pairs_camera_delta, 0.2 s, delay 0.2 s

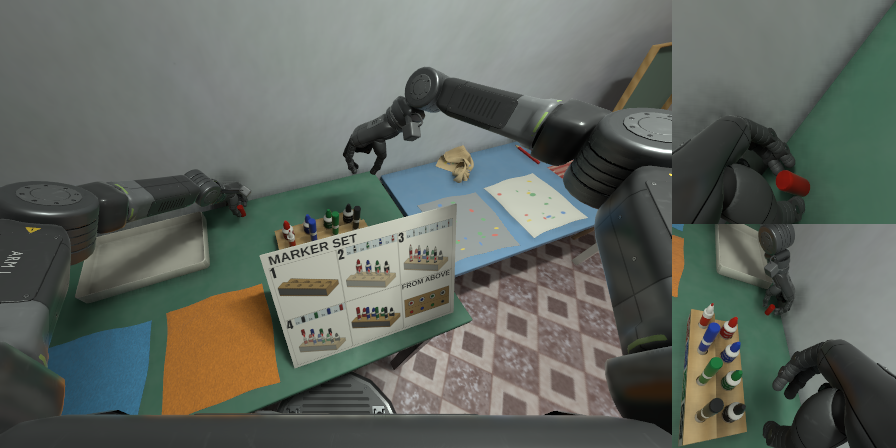R 70 -139 647, 0 61 79, -97 -20 16, 30, tips 15 24 125, 24 70 125, 6 69 125, -10 40 66, -22 39 59. L -316 -51 856, 0 61 79, -3 79 -61, 29, tips 15 -25 125, 24 -69 125, 7 -68 125, -10 -41 66, -21 -39 60. Base. Head 0 52. Camera 678, 0 -61 -79

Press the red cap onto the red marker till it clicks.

R: position x=+0 y=+0 z=+1 grip=-1 thumb thumb_x=+0 thumb_y=+0 thumb_z=+0 index index_x=+0 index_y=+1 index_z=+0 middle middle_x=+0 middle_y=+1 middle_z=+0 ring ring_x=+0 ring_y=+0 ring_z=+0 little little_x=+0 little_y=+0 little_z=+0 | L: position x=+0 y=+0 z=+0 grip=-9 thumb thumb_x=+0 thumb_y=-6 thumb_z=+0 index index_x=+0 index_y=+4 index_z=+0 middle middle_x=+0 middle_y=+4 middle_z=+0 ring ring_x=-1 ring_y=+0 ring_z=+0 little little_x=+0 little_y=+0 little_z=+0 | base forward=+0 left=+0 turn_left=+0.0
